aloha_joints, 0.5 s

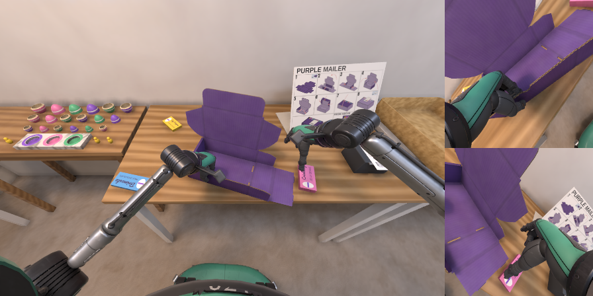R joints 27 54 -28 123 40 -75 33, 473 -209 139, 0 -1 -100, 98 19 0, 71, tips 15 -12 123, 15 104 124, 6 44 74, -10 40 67, -21 39 59. L joints 15 25 -34 119 16 -79 21, 426 75 44, -5 2 -100, -93 36 5, 0, tips 16 -35 124, 21 -51 125, 4 -51 125, -12 -50 122, -28 -90 109. Torso joints 278. Base. Head 3 43. Camera 120 4 550, 66 4 -75, 5 -100 -1
[0.255, 0.440, -0.586, 2.076, 0.275, -1.375, 0.373, 0.00, 0.016, -0.035, 0.124, 0.021, -0.051, 0.125, 0.004, -0.051, 0.125, -0.012, -0.050, 0.122, -0.028, -0.090, 0.109, 0.472, 0.937, -0.493, 2.151, 0.699, -1.315, 0.579, 0.74, 0.015, -0.012, 0.123, 0.015, 0.104, 0.124, 0.006, 0.044, 0.074, -0.010, 0.040, 0.067, -0.021, 0.039, 0.059, 0.278, 0.000, 0.000, 0.000, 0.054, 0.758]

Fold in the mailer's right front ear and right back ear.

[0.130, 0.486, -0.531, 2.195, 0.164, -1.421, 0.519, 0.00, 0.020, -0.068, 0.107, 0.019, -0.030, 0.114, 0.005, -0.042, 0.120, -0.011, -0.041, 0.119, -0.028, -0.087, 0.110, 0.620, 0.771, -0.609, 1.960, 0.708, -1.279, 0.394, 0.73, 0.015, -0.012, 0.123, 0.015, 0.106, 0.124, 0.006, 0.044, 0.074, -0.010, 0.040, 0.066, -0.021, 0.039, 0.059, 0.278, 0.000, 0.000, 0.000, 0.054, 0.757]
